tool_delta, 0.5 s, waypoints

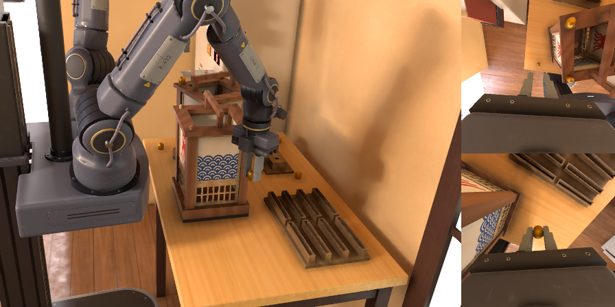R 91 569 1043, 1 100 0, 75 0 -66, 21. L -127 392 1572, 0 100 0, 33 0 -95, 20. Base. Camera 756, 3 44 90, 100 -6 0

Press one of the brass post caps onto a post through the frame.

R439399392501500500479 L500500500 B500500500
